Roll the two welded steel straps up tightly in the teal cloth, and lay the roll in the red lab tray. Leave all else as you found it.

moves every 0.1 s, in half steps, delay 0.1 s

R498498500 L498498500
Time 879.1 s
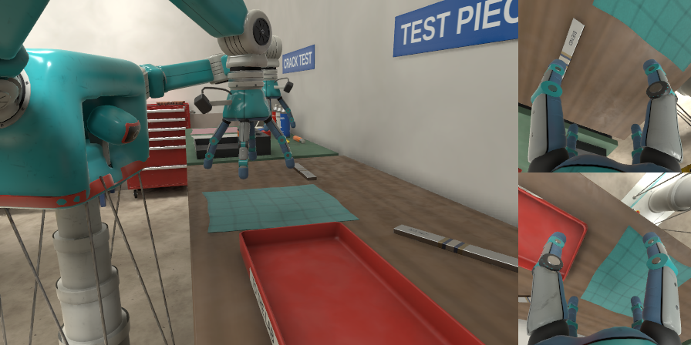C514 R497536408500600500507500600126t500427623i572500623m500572623r428500623e452454359 L508531518500600500493500400126t500573623i573500623m500427623r427500623e468488577

B504500506
B513500520
R502498502 L502498502 B524501539
B534502553
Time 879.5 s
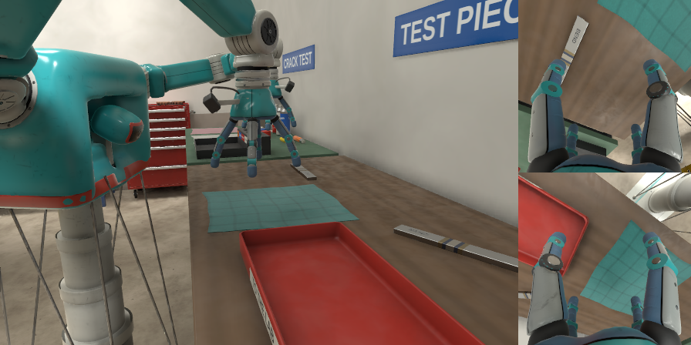C514 R502536411500600501504499600126t500427623i572500623m500572623r428500623e457454360 L509531522500600500496500400126t500573623i573500623m500427623r427500623e468488578

L502500504 B539503560
B537505556
B531506539
L496496500 B521509510
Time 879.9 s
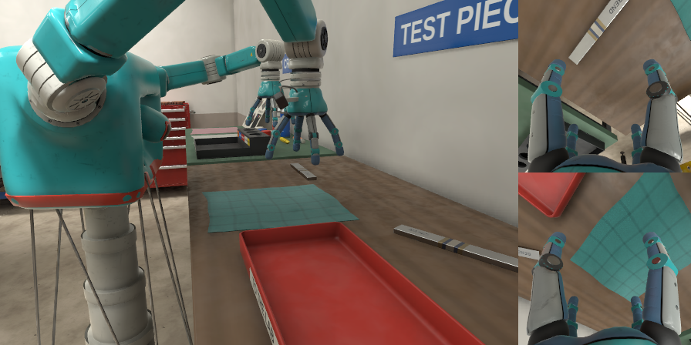C514 R527536434500600500483500599126t500427623i572500623m500572623r428500623e491454374 L510531544499600500518500402126t500573623i573500623m500427623r427500623e458488590

R496496496 L498496494 B510510489
hold
L494494498
hold
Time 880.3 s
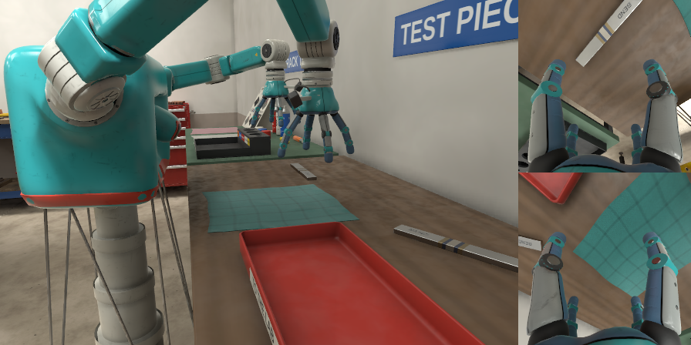C514 R531536434500600501483499599126t500427623i572500623m500572623r428500623e499453376 L515531543500600500517500401126t500573623i573500623m500427623r427500623e462488591

hold
R500498498
hold
hold
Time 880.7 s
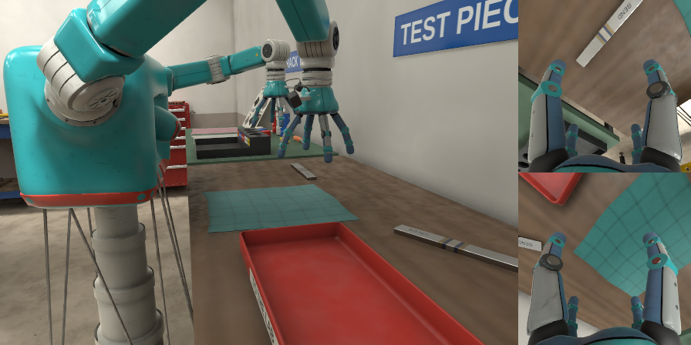C514 R531536434500600500483500599126t500427623i572500623m500572623r428500623e498453376 L515531544500600500517500401126t500573623i573500623m500427623r427500623e462488591

hold
hold
R513502485500484500500t500505500i495500500m500495500r505500500 L500504496500490500500t500495500i495500500m500505500r505500500 B500500500
R530508470500468500500t500512500i488500500m500488500r512500500 L503510490500482500500t500488500i488500500m500512500r512500500
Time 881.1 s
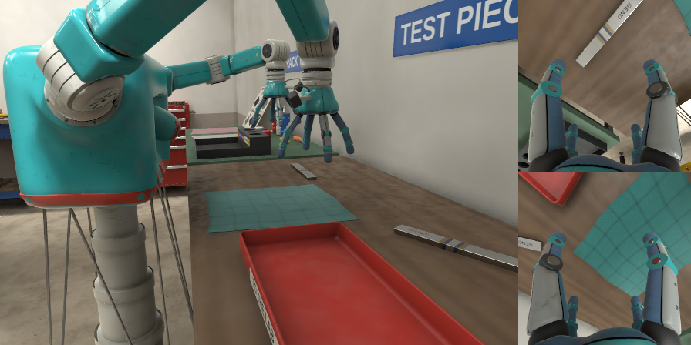C514 R531536434500600500482500598126t500428623i572500623m500572623r428500623e498454376 L515531543500600500518500402126t500573623i573500623m500427623r427500623e462488591

R545514457500462500500 L507518486500478500500t500488500i488500500m500512500r512500500
R554516450500462500500t500510499i490500499m500490499r510500499 L507520484500478500500t500490500i489500500m500511500r511500500
R556518446500462500500t500507499i490500499m500490499r510500499 L507522482500478500500t500493500i489500500m500511500r511500500
R561520440500462500500t500506500i489500500m500489500r511500500 L509524481500478500500t500495500i489500500m500511500r511500500
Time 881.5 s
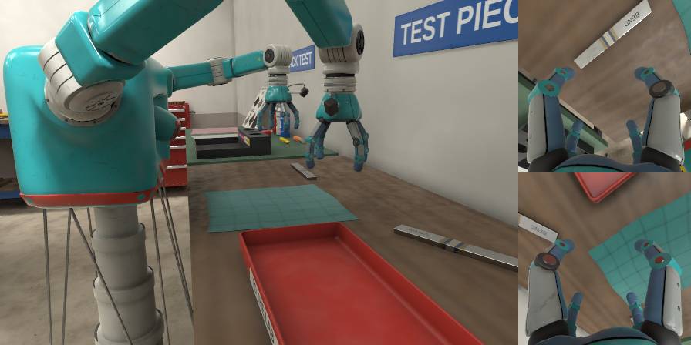C514 R542539424500600501455499589105t500441623i559500623m500559623r441500623e500460371 L517536541499600500534500406105t500559623i559500623m500441623r441500623e464490590

R563520438500462500500t500505500i488500500m500488500r512500500 L509526483500478500500t500495500i489500500m500511500r511500500
R563518440500462500500t500505500i488500500m500488500r512500500 L509526483500478498500t500495500i489500500m500511500r511500500
R562518442500462498500t500507500i495500500m500495500r505500500 L509524483500478498500t500493500i496500500m500504500r504500500
R563520440500462498500t500508500i495500500m500495500r505500500 L507524482500478500500t500492500i495500500m500505500r505500500
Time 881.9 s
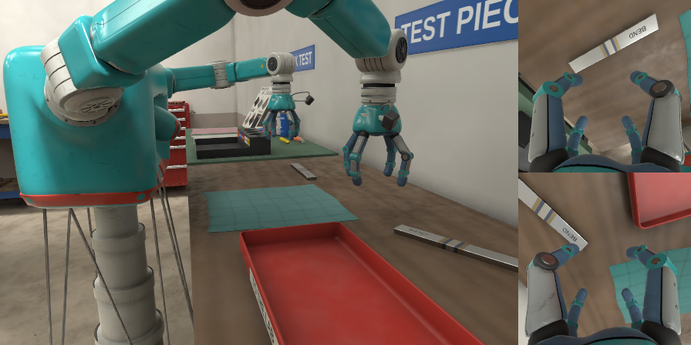C514 R556544412499600501432499573085t500447623i546500623m500546623r454500623e503468367 L519542537500600500549500413086t500553624i546500623m500454624r454500623e468493587

R563520440500460500500t500509500 L507524482500478500500t500491500
R563520440500460500500t500504500i487500498m500487498r513500498 L509524481500478500500t500499500i492500499m500508499r508500499
R562518442500462500500t500499500i499500500m500499500r501500500 L509524481500478500500t500489499i476500495m500524495r524500495
R560518442498462500500t500505500i494500500m500494500r506500500 L507524482500478500500t500498499i497500499m500503499r503500499
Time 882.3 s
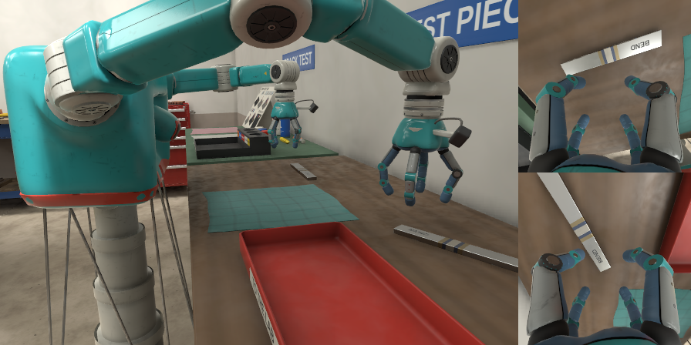C514 R570549399499600501414499551070t500456623i539500622m500539622r461500622e506477367 L522548533499600500563501422073t500545624i541500623m500459623r459500623e471496584

R556516448500462498500t500502500i505500501m500505501r495500501 L507522484500478500500t500498500i505500501m500495501r495500501
R550514454500462498500 L507520486500478500500i512500502m500488502r488500502
R539512461500460498500 L505514488500478498500
R530508472500462500500 L503510490500480498500
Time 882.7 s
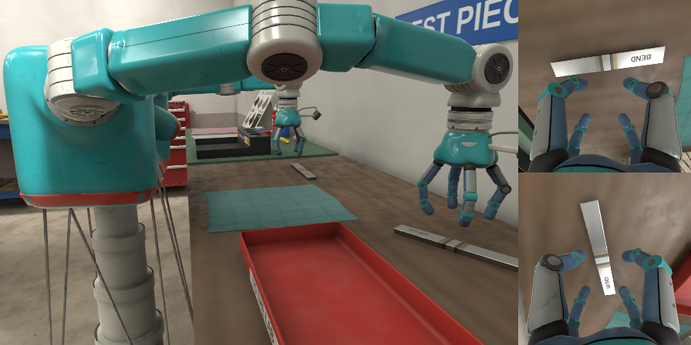C514 R582553388499600501403499524070t500458623i541500623m500541623r459500623e511489374 L523553530499600500575501434070t500543623i541500623m500459623r459500623e473499581

R515502485498478500500 L500504494500488500500
R504498494498492498500
hold
hold
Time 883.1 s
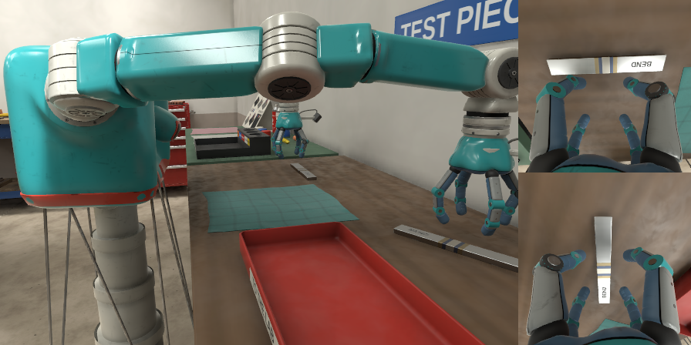C514 R585554385500600500401500510071t500457623i542500623m500542623r458500623e513495380 L524554529499600500580501440072t500543623i542500623m500458623r458500623e474500580

hold
hold
R496494500 L498496500
L496494502
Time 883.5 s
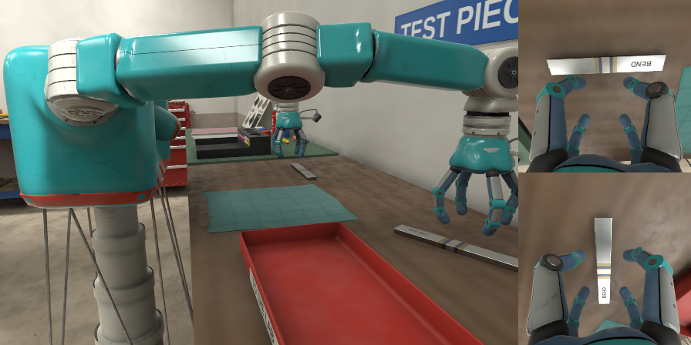C514 R585554385500600500401500510071t500457623i542500623m500542623r458500623e513495380 L524554529499600500580501440072t500543623i542500623m500458623r458500623e474500580

hold
L498496500
hold
hold
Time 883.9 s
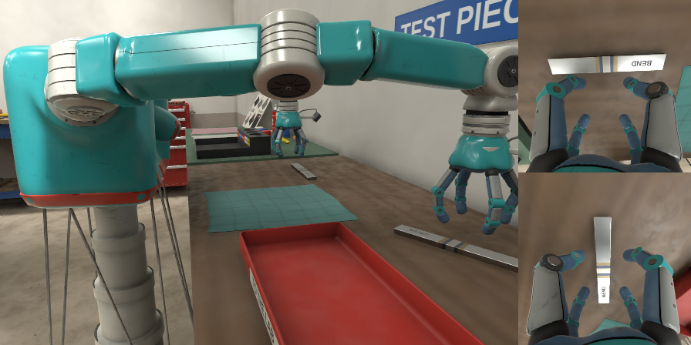C514 R585554385500600500401500510071t500457623i542500623m500542623r458500623e513494379 L524554529499600500580501440072t500543623i542500623m500458623r458500623e474499581

R491508509t500503500i496500500m500496500r504500500 L514506501500498500500t500497500i497500500m500503500r503500500
R485520519t500510498i485500497m500485497r515500497 L528518504500496500500t500490498i487500498m500513498r513500498
R482528523t500504499i495500499m500495499r505500499 L538526505500496500500t500496499i495500499m500505499r505500499
R482532523500498500500t500500501i501500500m500501500r499500500 L540530503500496498500t500500499i501500500m500499500r499500500
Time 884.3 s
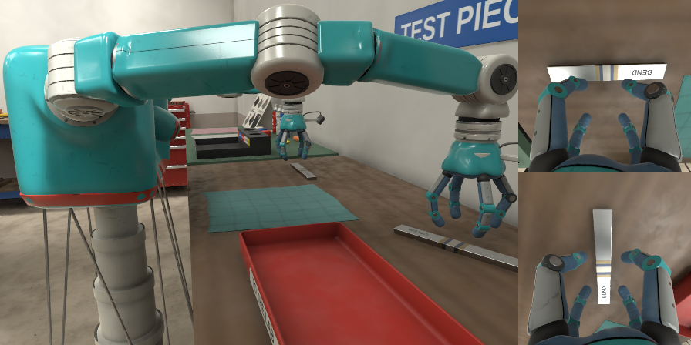C514 R583557388500600500401500510059t500463622i535500622m500535622r465500622e512493377 L528557529499600500581501441061t500537623i536500623m500464623r464500623e475501579

R487534517t500496501 L530534502500496498500t500503501i505500501m500495501r495500501
R491534509 L518534501
R494530504 L508532501500498500500
R496522500 L500526500
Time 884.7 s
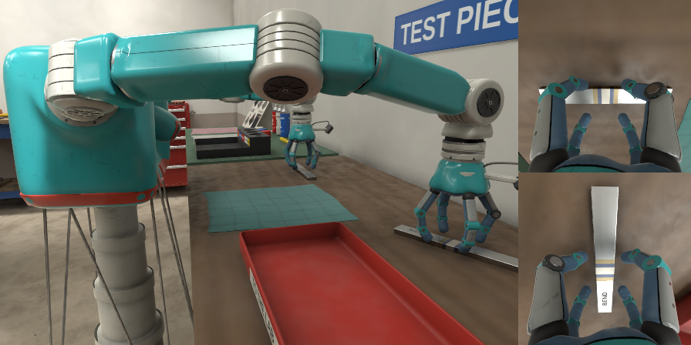C514 R581565391500600500400500510065t500460623i539500623m500539623r461500623e512495375 L534565530499600500582500443065t500539623i539500623m500461623r461500623e478505575

R498516500 L498518500
R498512500 L498512500
R498512498r499500501
hold
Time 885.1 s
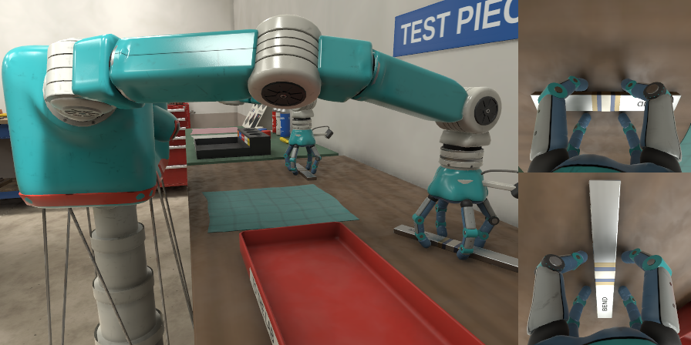C514 R581567391500600500400500509066t500460623i539500623m500539623r461500622e512497375 L534568530500600500582500443065t500539623i539500623m500461623r461500623e478507574

hold
R498506498t500508500i492500500m500492500r508500501 L500504500t500491500i492500500m500508500r508500500
R498498500t500512501i488500501m500489501r511500501 L500500500t500488500i488500500m500512500r512500500
Rt500512500m500488500 L498498500t500488500
Rt500512500i488500500m500488500r512500500 Lt500487500i488500500m500512500r512500500
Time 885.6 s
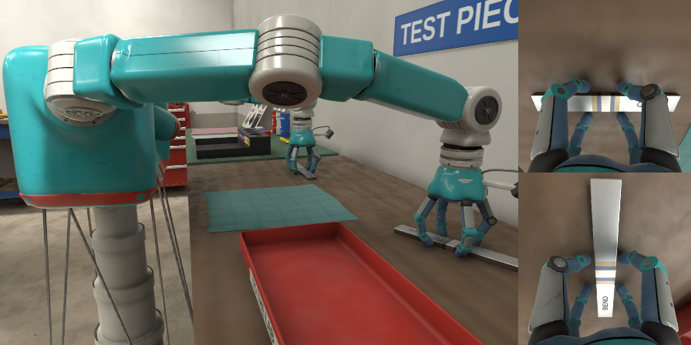C514 R581567391500600500400500509051t500468623i533500623m500533623r466500623e512497375 L534568530500600500582500443051t500531623i533500623m500467623r467500623e478507574

R498500496t500511500i493500500m500491500r513500500 Lt500494500i488500500m500512500r512500500
R498500498t500501500i497500499m500499500r507500500 Lt500489495i485500494m500514494r514500494
Rt500512494i482500492m500482492r515500493 Lt500478487i471500483m500529483r529500483
Rt500523486i466500480m500467480r529500482 Lt500469480i461500471m500539471r539500471
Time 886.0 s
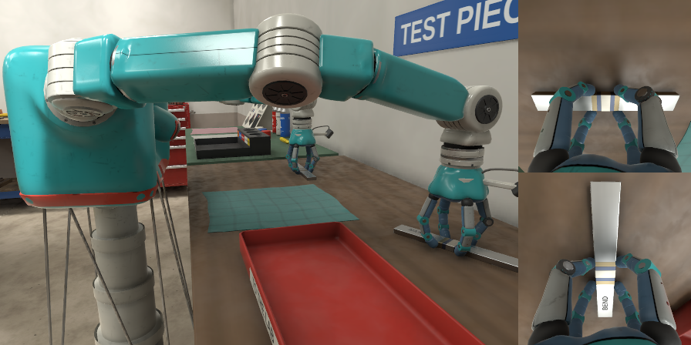C514 R581567391500600500400500509042t500474624i529500624m500529624r474500624e512497375 L534567530500600500582500443040t500527624i527500623m500474623r474500623e478507575

Rt500530481i458500471m500458471r538500473 Lt500473484i465500477m500535477r535500477
Rr536500475 Li464500477m500535477r535500477
Ri460500473m500461473 Lt500472484i463500475m500537475r537500475
R498496498t500527483 L498496500
R498486498m501461473 L498486500
R498474500 L498474500
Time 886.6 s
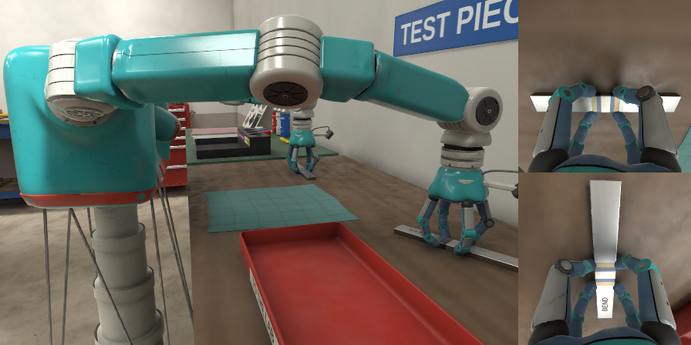C514 R581567391499600500400499509037t500476622i526500622m500526622r475500622e512497375 L534568530499600500582501443037t500525622i526500622m500475622r474500622e478507574

R498454502 L498456500498498498500
R494438504500504498500 L494442500498494498500
R489424513500508500500 L484428499500494500500
R478420526500510500500e489444489 L470422498500494500500
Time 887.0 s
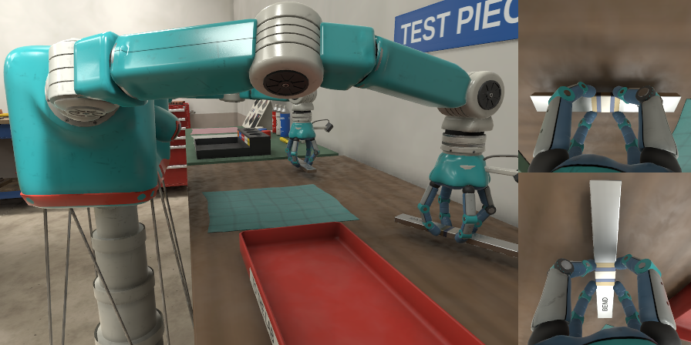C514 R581560391500600500401500511037t500476622i526500622m500526622r475500622e512492374 L534561530500600500583500445037t500525622i526500622m500475622r474500622e478503576

R460434549500510500500e485438487 L444436498500494500500
R445454566500512498500e483442485 L420454500500494500500
R438474578500512500500t500527484m501461473e485458491 L412472500500496500500
R436488580500512500500m501461473e490466501 L418488498500496500500
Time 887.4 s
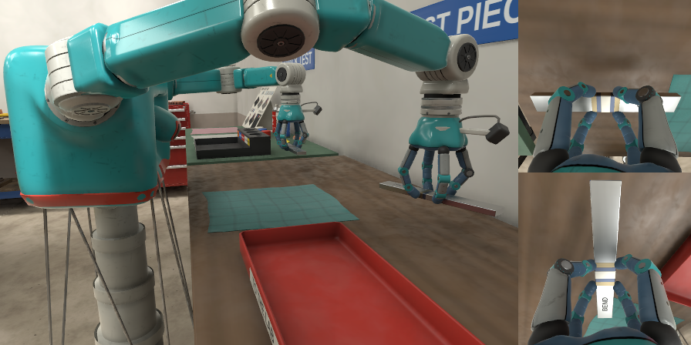C514 R573547401500600500402500519037t500476622i526500622m500526622r475500622e509480371 L523548530500600500586500449037t500525622i526500622m500475622r474500622e473497582

R436494580500510500500m501461473e493472508 L432496497500494500500
R436494580502510500500m502461473e495472514 L448496498500494500500
R436492581502512500500m502461473 L468494500
R434494581500512500500m502461473r536501476
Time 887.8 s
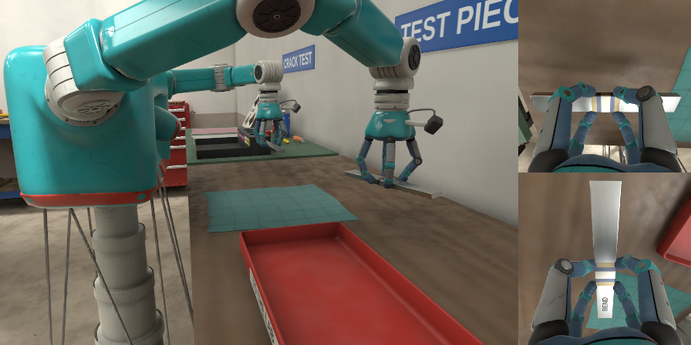C514 R560547418500600500404500527037t500476622i526500622m500526622r475500622e507473372 L508547529500600500588500452037t500525622i526500622m500475622r474500622e467495588

R436494581500510500500m502461473r536501476
R436494580500512500500m502461473r536501476
R434494579500512500500m502461473r536501476
R434494579502510500500m502461473r536501476
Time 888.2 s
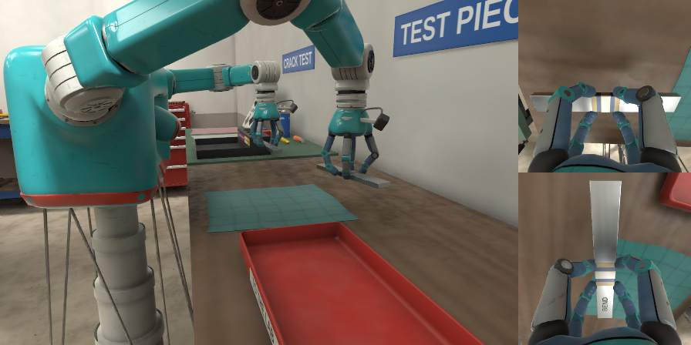C514 R546547436500600500406500535037t500476622i526500622m500526622r475500622e507468380 L507547529500600500588500452037t500525622i526500622m500475622r474500622e466495589

R440494576502510500500m502461473r536501476
R447494566500512500500m502461473r536501476
R454494553500512500500m502461473r536501476
R463494539500510500500m502461473r536501476
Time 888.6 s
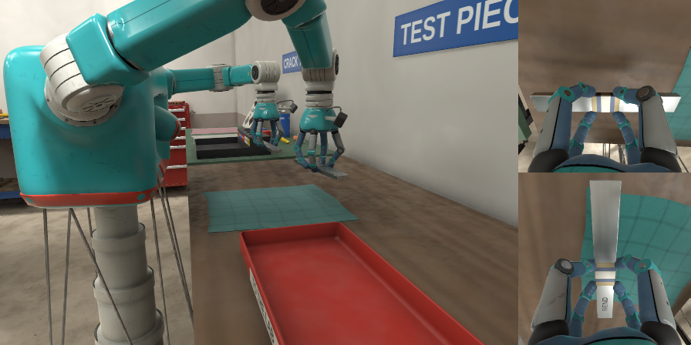C514 R533547452500600500410500543037t500476622i526500622m500526622r475500622e507465390 L507547529500600500588500452037t500525622i526500622m500475622r474500622e466495589

R480494523i460501474m503461473r536501476
Ri460501474m503461473r536501476
R498494500i460501473m503461472r536501475
Ri460501473m503461472r536501475
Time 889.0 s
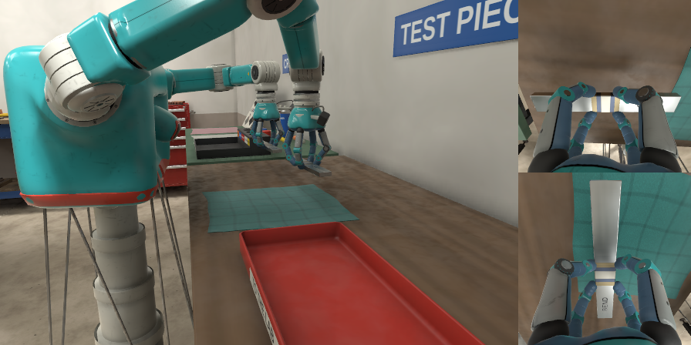C514 R528547458500600500412500547037t500476622i526500622m500526622r475500622e507464394 L507547529500600500588500452037t500525622i526500622m500475622r474500622e466495589

Ri460501473m503460472r536501475
Ri460501473m503460472r536501476
Ri460501473m503460472r536501476
Ri460501473m503460472r536501476 L496494498
Ri460501473m503460472r536501476
Ri460501473m503460472r536501476
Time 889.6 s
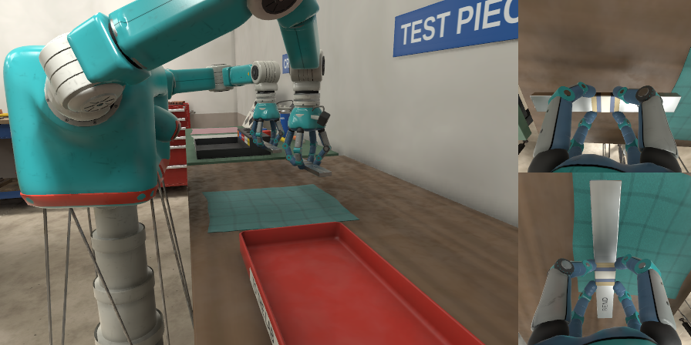C514 R528547457499600500412499547037t500476622i526500622m500526622r475500622e507464394 L507547529500600500588500452037t500525622i526500622m500475622r474500622e466495589

Ri460501473m503460472r536501476
Ri460501473m503460472r536501476
Ri460501473m503460472r536501476 Lt500473484m500537474r537500474 B496500496
Ri460501473m503460472r536501476 B484500485
Ri460501473m503460472r535501476 B472501472
R488488495500502498500i460501473m503460472r535501476 B469500470
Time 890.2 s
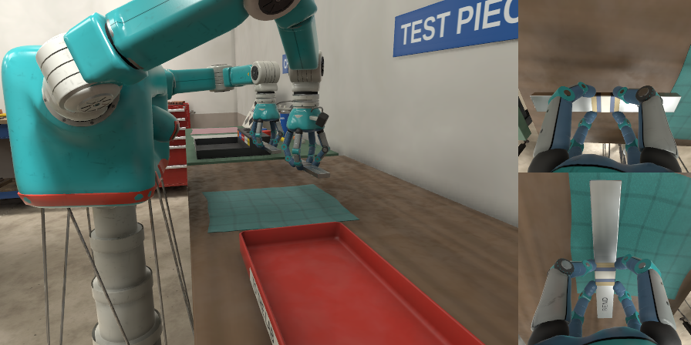C514 R526547455499600500413499549037t500476622i526500622m500526622r475500622e503464392 L506548528499600500587500450037t500525622i526500622m500475622r474500622e466495587

R494492498i460501473m503460472r535501476 B477498477
Ri460501473m503460472r535501476
Ri460501473m503460472r535501476
Ri460501473m503460472r535501477
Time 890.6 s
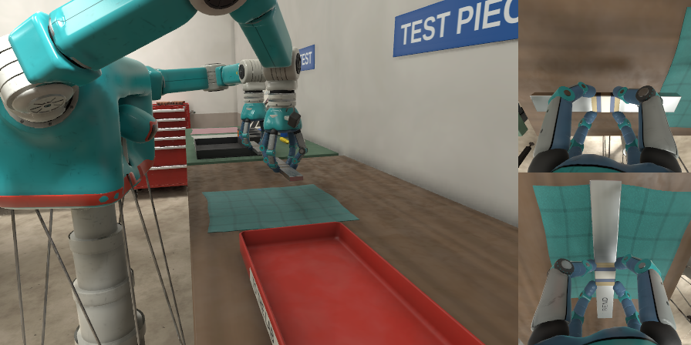C514 R515546447500600500416500555037t500476622i526500622m500526622r475500622e489464386 L499547521500600500584500445037t500525622i526500622m500475622r474500622e464495583

Ri460501473m504460471r535501476
Ri460501473m504460471r535501476
R500494500i460501473m504460472r535501477
Ri460501473m504460472r535501477
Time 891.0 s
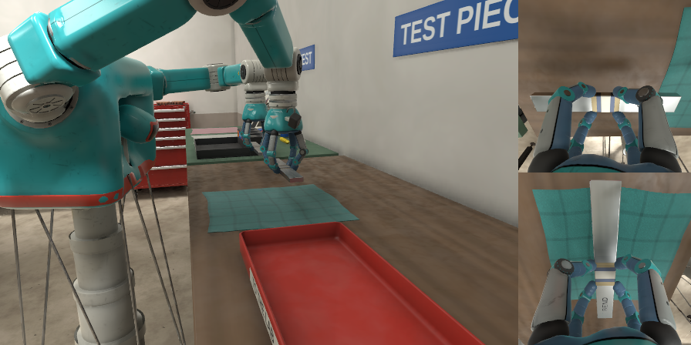C514 R515546447500600500417500555037t500476622i526500622m500526622r475500622e489464386 L499547520500600500583500445037t500525622i526500622m500475622r474500622e464495583

Rt501526484i460501473m504460472r535501477
Ri460501473m504460471r535501477
Ri460501473m504460471r535501477
R498502502i460501473m504460471r535502477 B500500500
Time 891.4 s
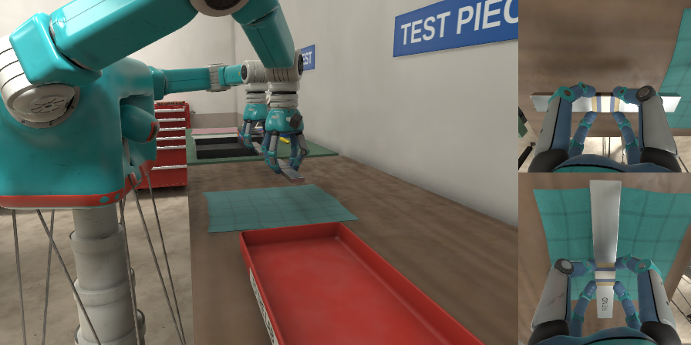C514 R515546447500600500417500555037t500476622i526500622m500526622r475500622e489464386 L500547520500600500583500445037t500525622i526500622m500475622r474500622e464495583

R497516508i460501473m504460471r535502477
R495532514i460501473m504460471r535502477
R495542518i460501473m504460471r535502477
R497548518i460501473m504460471r535502477 Lt500474485
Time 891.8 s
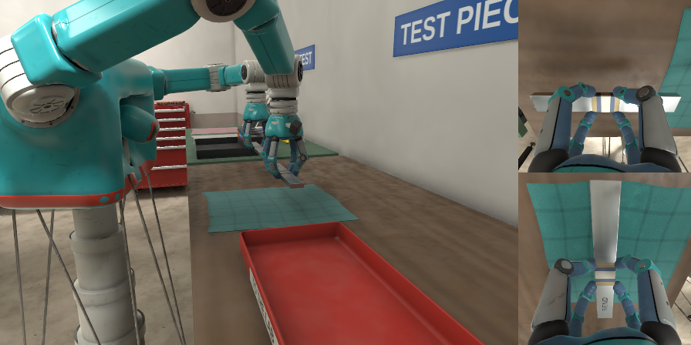C514 R515551449500600500417500555037t500476622i526500622m500526622r475500622e490467388 L500547520500600500583500445037t500525622i526500622m500475622r474500622e464495583

R495546516500498500500i460501473m504460471r535502477
R495538512t501526485i460501473m504460471r535502478
R498530506t501526485i460502473m504460471r534502478
R498524502t501526485i460502473m504460471r534502478
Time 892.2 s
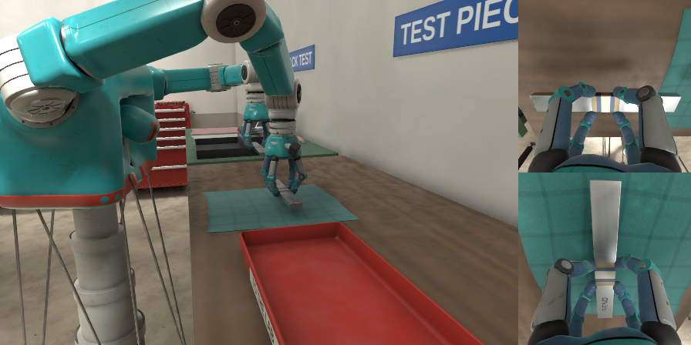C514 R515562452499600500416499555037t500476622i526500622m500526622r475500622e492473393 L500547520500600500583500445037t500525622i526500622m500475622r474500622e464495583

R496514500t501526485i460502473m504460471r534502478
R496508500t500517492i473501487m502473486r523501489
Rt500503499i495500499m501495499r504500499
Rt500499500i501500500m500501500r499500500
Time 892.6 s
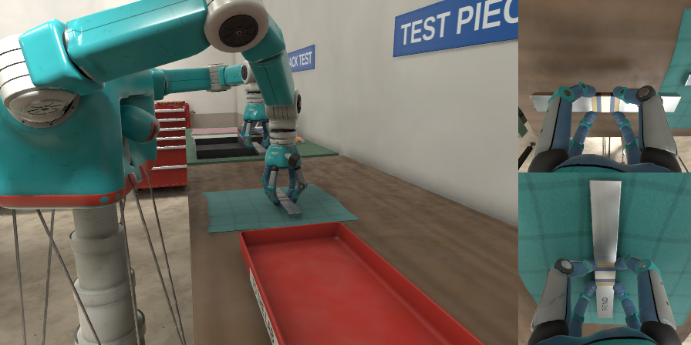C514 R515567452499600500416499555037t500476622i526500622m500526622r475500622e493476394 L500547520500600500583500445037t500525622i526500622m500475622r474500622e464495583

Rt500498500i502500500m500502500r498500500
Rt500497500i503500500m500503500r497500500
Rt500494500i505500500m500506500r494500500
Rt500489500i510500500m500510500r489500500
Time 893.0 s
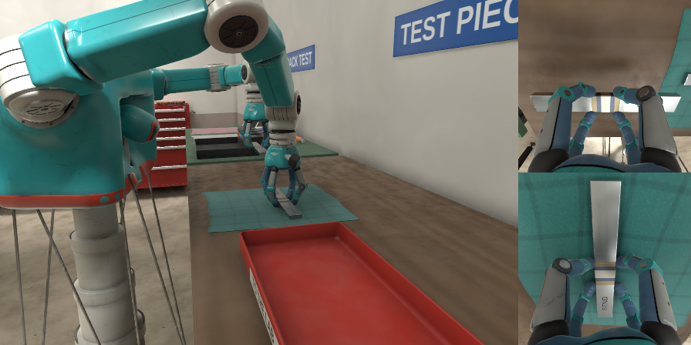C514 R515567452499600500416499554043t500472623i530500623m500529623r472500623e493476394 L500547520500600500583500445037t500525622i526500622m500475622r474500622e464495583

Rm500509500
Rt500494500i505500500m500505500r494500500
Rm500501500
hold
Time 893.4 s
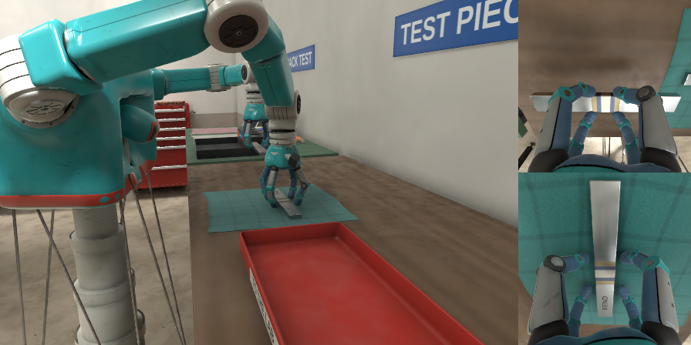C514 R515567452499600500416500555062t500462623i538500623m500538623r463500623e493476394 L500547520500600500583500445037t500525622i526500622m500475622r474500622e464495583

hold
R498492500
R498480500
R498462498
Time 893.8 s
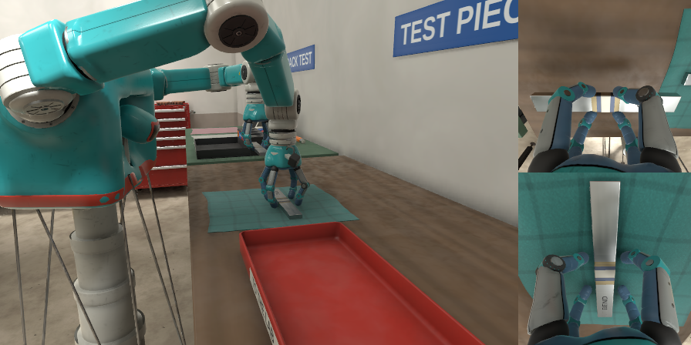C514 R515566452499600500416499555062t500462623i538500623m500538623r462500623e493476394 L500547520500600500583500445037t500525622i526500622m500475622r474500622e464495583

R500446496
R505436486 L498494494
R513436463 L500496476
R525444440 L503498456
